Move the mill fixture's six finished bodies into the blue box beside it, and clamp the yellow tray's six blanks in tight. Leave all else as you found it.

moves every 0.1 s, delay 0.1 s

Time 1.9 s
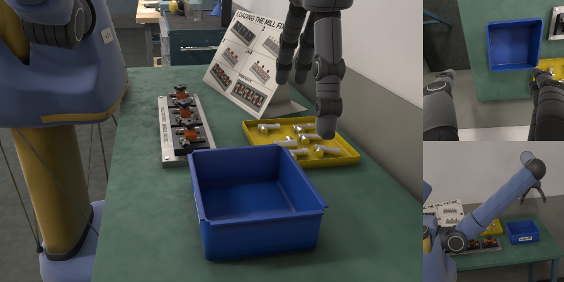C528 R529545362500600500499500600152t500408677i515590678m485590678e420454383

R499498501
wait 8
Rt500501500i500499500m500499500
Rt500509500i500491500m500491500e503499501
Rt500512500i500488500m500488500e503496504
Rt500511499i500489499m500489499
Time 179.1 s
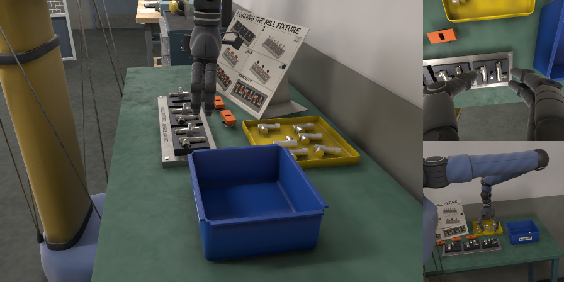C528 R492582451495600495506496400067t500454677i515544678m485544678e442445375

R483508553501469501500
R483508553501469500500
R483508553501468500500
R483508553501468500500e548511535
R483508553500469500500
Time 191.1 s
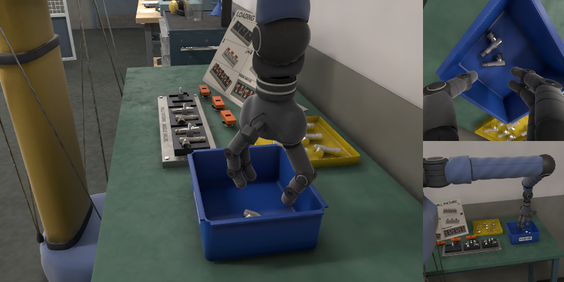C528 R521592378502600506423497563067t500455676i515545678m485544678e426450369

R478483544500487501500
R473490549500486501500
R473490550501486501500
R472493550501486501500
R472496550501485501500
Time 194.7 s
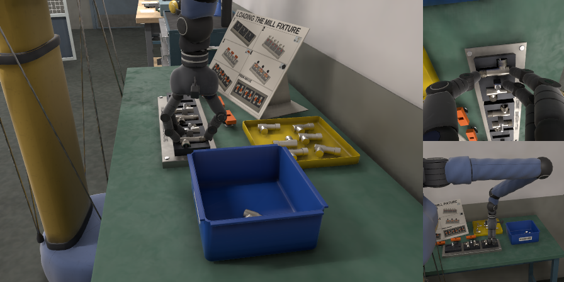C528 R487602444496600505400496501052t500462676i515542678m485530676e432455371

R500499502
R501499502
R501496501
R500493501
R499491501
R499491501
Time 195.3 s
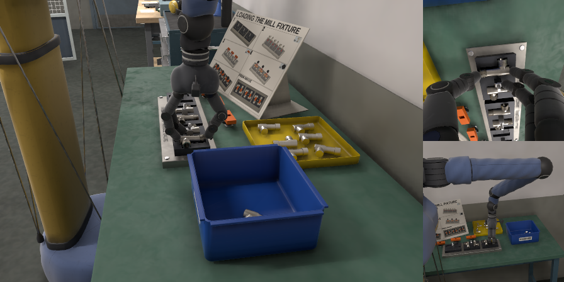C528 R487600444496600505400496501051t500462676i515542678m485530676e432454371

R500493498
R500496495
R500498493
R501500493
R500503496
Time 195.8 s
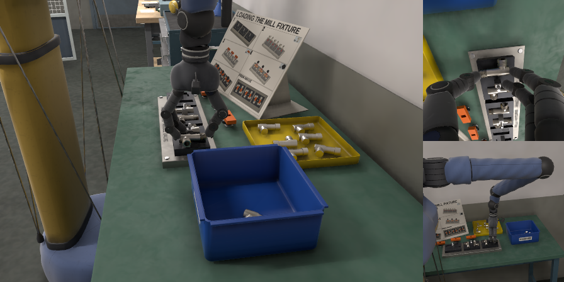C528 R487599441497600505400497501051t500462676i515542678m485530676e429454370

R500506499
R499507501
R499507501
Ri500485498m500499500
R499501500
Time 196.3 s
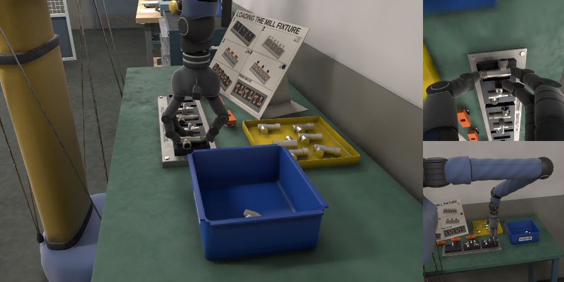C528 R488601441496600505400496501051t500463676i515543678m485530676e430454371

R499493500
R500485499500502500500
R506478492500507500500
R513476483500512500500
R520477473500518500500
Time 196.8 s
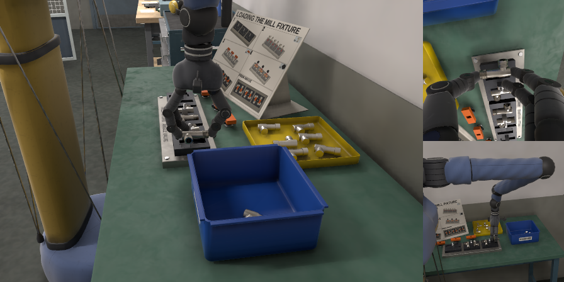C528 R490595438497600505400496508051t500462676i515542678m485529676e427453370

R526477466500522500500
R529477463500524500500
R529476463499525500500
R529478463499525500500e498494499
R529481462499525500500e501494500
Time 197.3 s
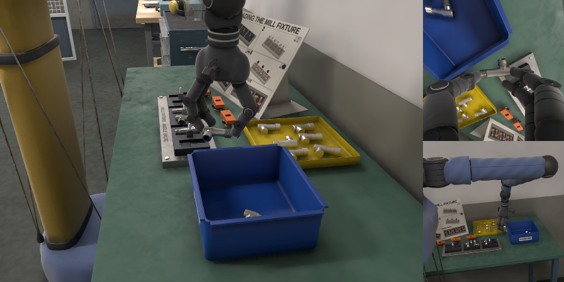C528 R504584419499600507412496547051t500462676i515542678m485529676e419450368

R530488461499526500500e506497501
R530496460499527500500e511498502
R531500460499527500500e515501504
R531502461499526500500e516502505
R528502463499524500500e516502505
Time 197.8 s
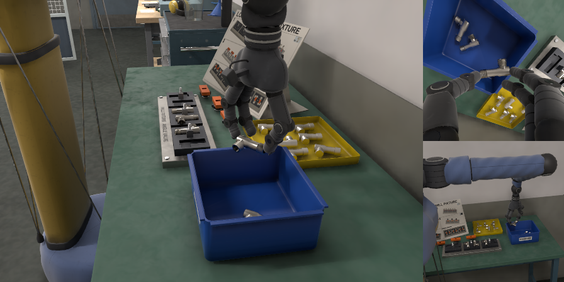C528 R521581398502600506444496583051t500462676i515542678m485529676e423448368

R524502468499521499500
R518500477499516499500
R512499485499511499500
R506499492499506499500
R502499496499503500500
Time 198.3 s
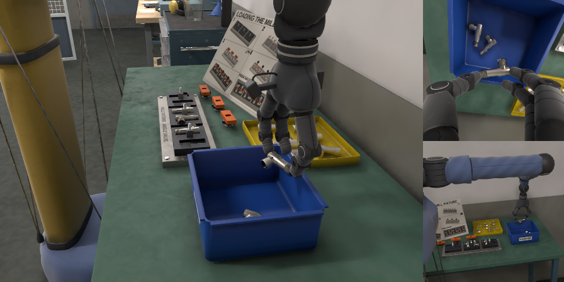C528 R531582384504600505472496596051t500462676i515542678m485529676e429449370

hold
R500498501
R499498501
R499498501
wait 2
R499506502500503500500
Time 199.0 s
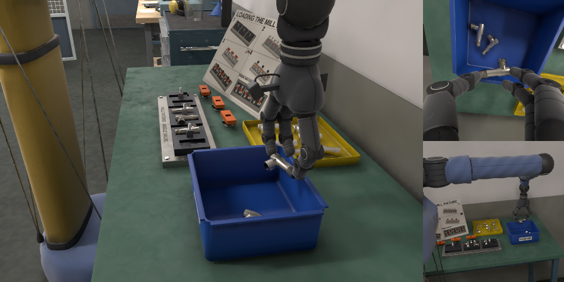C528 R532583383504600505474497596051t500462676i515542678m485529676e430449370

R499515502500504500500
R499526502500503499500
R499533501
R498537501e516511506
R498536502
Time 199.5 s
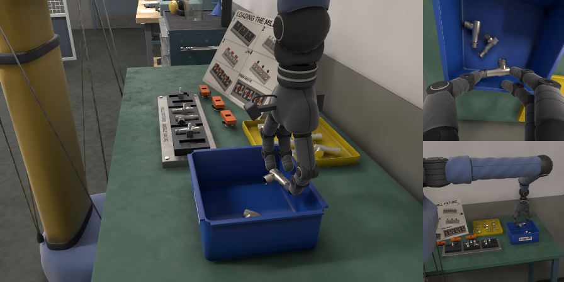C528 R532593383504600505478496597051t500462676i515542678m485529676e433453372

R499528501
R498520501
R499512501
R498507501
R499504501
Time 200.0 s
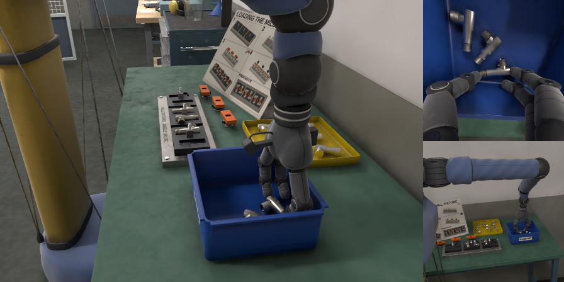C528 R532608383504600505478496597051t500462676i515542678m485529676e439457374

R499504501
hold
hold
hold
R499498501
hold
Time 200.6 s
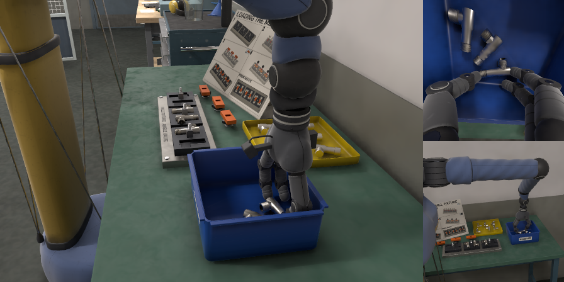C528 R532609383505600505478497597050t500463676i515542678m485529676e440458374

hold
hold
R499497501
hold
hold
hold
